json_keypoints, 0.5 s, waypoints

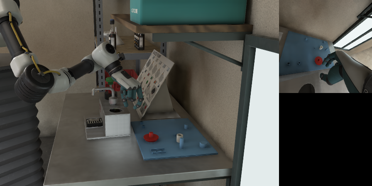R 343 -483 140, 0 0 -100, 32 -95 0, 28, tips 15 26 124, 24 68 125, 6 69 125, -10 40 65, -21 40 58. Base. Camera -421 -1267 517, 69 67 -29, 70 -72 0
{"arm": {"points": [342.9, -483.0, 259.6, 335.1, -460.8, 139.5, 350.2, -506.1, 139.6], "thumb": [14.5, 25.8, 124.3], "index": [24.3, 68.4, 125.5], "middle": [6.1, 68.6, 124.9], "ring": [-9.9, 40.5, 65.5], "little": [-21.5, 40.0, 58.2]}, "base": [0.0, 0.0, 0.000]}

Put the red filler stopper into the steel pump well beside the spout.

{"arm": {"points": [367.2, -558.3, 198.3, 359.2, -534.7, 78.3, 375.0, -582.2, 78.3], "thumb": [14.6, 24.4, 124.3], "index": [24.0, 69.5, 125.5], "middle": [5.8, 69.7, 124.9], "ring": [-9.8, 40.5, 66.3], "little": [-21.5, 39.0, 59.2]}, "base": [-0.1, 0.0, 0.000]}
